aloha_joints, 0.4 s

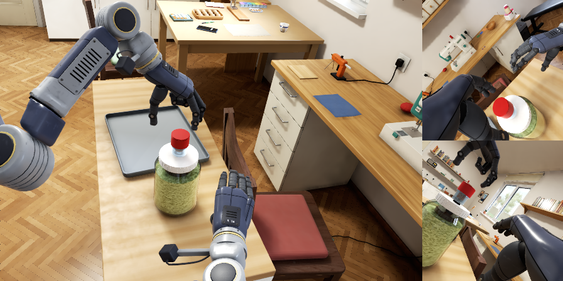R joints 44 44 -53 73 110 -57 -73, 600 -107 1023, 35 65 -68, 32 60 73, 96, tips 15 -12 123, 21 106 124, 4 106 125, -13 107 122, -28 104 102. L joints -58 83 57 95 -54 -97 -42, 529 48 1144, 1 -1 -100, -94 34 -2, 75, tips 15 -2 125, 24 -92 126, 6 -92 125, -10 -40 65, -22 -40 58. Torso joints 614. Base. Camera 326 -532 1581, 36 70 -62, 92 -37 12
[-1.011, 1.442, 1.001, 1.664, -0.948, -1.696, -0.739, 0.78, 0.015, -0.002, 0.125, 0.024, -0.092, 0.126, 0.006, -0.092, 0.125, -0.010, -0.040, 0.065, -0.022, -0.040, 0.058, 0.766, 0.775, -0.927, 1.267, 1.925, -0.994, -1.278, 1.00, 0.015, -0.012, 0.123, 0.021, 0.106, 0.124, 0.004, 0.106, 0.125, -0.013, 0.107, 0.122, -0.028, 0.104, 0.102, 0.614, 0.000, 0.000, 0.000]

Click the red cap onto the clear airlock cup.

[-1.099, 1.560, 0.981, 1.810, -1.117, -1.769, -0.857, 1.00, 0.016, 0.012, 0.123, 0.024, -0.106, 0.125, 0.006, -0.107, 0.125, -0.010, -0.040, 0.065, -0.021, -0.040, 0.060, 0.765, 0.777, -0.926, 1.265, 1.925, -0.994, -1.277, 1.00, 0.015, -0.012, 0.123, 0.021, 0.106, 0.124, 0.004, 0.106, 0.125, -0.013, 0.107, 0.122, -0.028, 0.104, 0.102, 0.613, 0.000, 0.000, 0.000]
